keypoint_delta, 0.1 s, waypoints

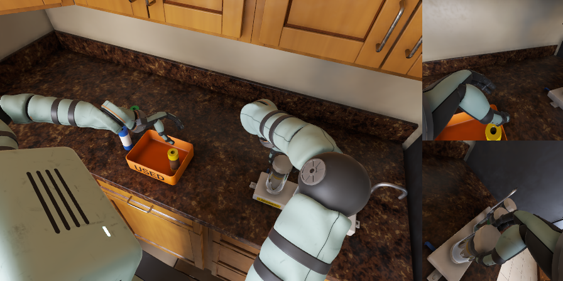R 215 601 415, -1 100 0, 95 1 -31, 55, tips 12 6 105, 18 74 105, 3 73 106. L -107 586 517, 64 74 -22, -32 0 -95, 52, tips 12 -7 104, 18 -72 105, 3 -71 105. Base. Camera 777, 1 77 64, 100 -1 0

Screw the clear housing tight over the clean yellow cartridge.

R501500501487500464511500533t500494500i500504500m500505500 L500500500498500495501500503t500500500i500499500m500499500 B500499500
